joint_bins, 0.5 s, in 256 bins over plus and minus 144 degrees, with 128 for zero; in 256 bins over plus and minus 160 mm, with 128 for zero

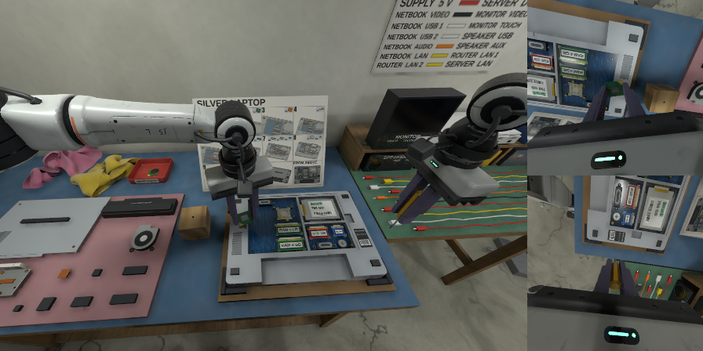R joints 124 65 -123 116 -79 83 132, 398 -316 963, 0 0 -100, 100 6 0, 17. L joints 96 21 -100 99 -85 82 99, 425 48 912, -1 1 -100, -36 93 1, 37. Torso joints 361. Base. Head 0 45. Camera 152 0 1332, 71 0 -71, 0 -100 0

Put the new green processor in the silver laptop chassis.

128 128 128 128 128 128 128 0 125 111 130 106 129 130 109 61 128 128 128 128 128 128
